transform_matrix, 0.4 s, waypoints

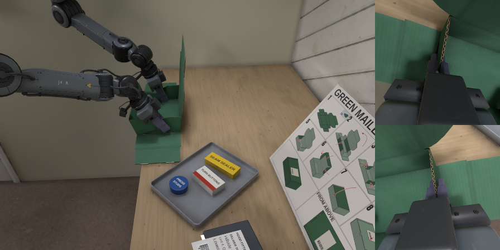R 474 -111 852, 56 1 -83, 1 -100 0, 7. L 461 119 839, 34 5 -94, 14 -99 -1, 6. Base. Camera 541 -924 1455, 1 80 -59, 100 -4 -3
right matrix: 0.826 0.009 0.564 0.474 0.007 -1.000 0.006 -0.111 0.564 -0.001 -0.826 0.852; gripper: 0.007
left matrix: 0.929 0.141 0.341 0.461 0.131 -0.990 0.055 0.119 0.346 -0.006 -0.938 0.839; gripper: 0.006
base: 0.000 0.000 0.000

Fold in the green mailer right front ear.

right matrix: 0.824 0.008 0.566 0.473 0.004 -1.000 0.008 -0.111 0.566 -0.004 -0.824 0.852; gripper: 0.000
left matrix: 0.926 0.153 0.344 0.457 0.145 -0.988 0.050 0.119 0.348 0.003 -0.938 0.837; gripper: 0.021
